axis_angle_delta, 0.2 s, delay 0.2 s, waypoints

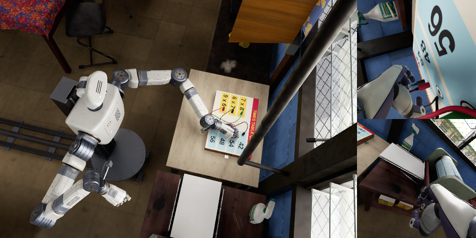R 350 -351 292, 0 0 -100, 99 -10 0, 6, tips 17 32 107, 18 63 108, 6 43 74, -10 40 66, -21 39 60. L 799 286 80, 59 66 -46, -75 67 0, 25, tips 16 -19 107, 16 -74 108, 6 -44 73, -10 -41 65, -22 -39 57. Base. Camera 644 -440 1682, -12 38 -92, 93 36 3

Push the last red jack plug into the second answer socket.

right position: 0.1 0.1 0.0; gripper: 0.7; thumb: 0.0 -0.1 0.0; index: 0.0 0.0 0.0; middle: 0.0 0.0 0.0; ring: 0.0 0.0 0.0; little: 0.1 0.0 -0.1
left position: 0.0 0.0 0.2; gripper: 2.6; thumb: 0.0 0.0 0.0; index: 0.0 -0.1 0.0; middle: 0.0 0.0 0.0; ring: 0.0 0.0 0.0; little: 0.1 0.0 0.3
